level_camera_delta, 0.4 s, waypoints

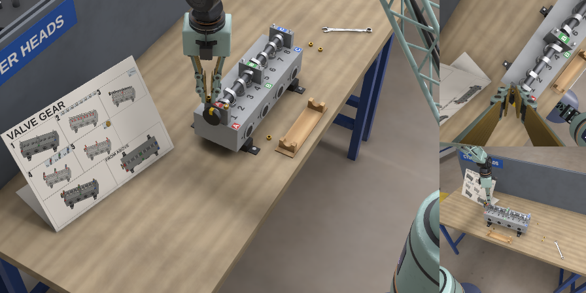R -32 1236 1316, 0 100 0, 100 0 -5, 12. Camera 1438, 0 74 67, 100 0 0

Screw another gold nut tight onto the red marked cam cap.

R500499500500576500488
